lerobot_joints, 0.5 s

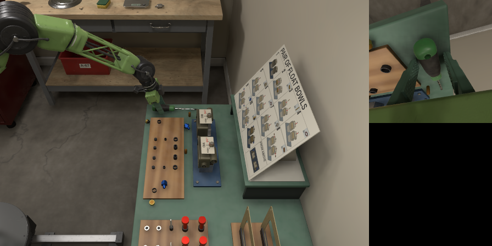R joints -13 51 81 -14 33 36, 1047 200 890, 30 -7 -95, 20 98 -1, 50. Torso joints 610. Base. Camera 955 -761 1866, 13 65 -75, 98 -19 1
{"j1.pos": -13.3, "j2.pos": 50.8, "j3.pos": 80.8, "j4.pos": -14.3, "j5.pos": 33.0, "j6.pos": 35.7, "grip.pos": 48, "t1.pos": 609.9, "forward.pos": 0.0, "left.pos": 0.0, "turn_left.pos": 0.0}

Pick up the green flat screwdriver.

{"j1.pos": -13.2, "j2.pos": 51.0, "j3.pos": 80.8, "j4.pos": -13.7, "j5.pos": 32.5, "j6.pos": 35.1, "grip.pos": 10, "t1.pos": 610.0, "forward.pos": 0.1, "left.pos": 0.0, "turn_left.pos": 0.0}
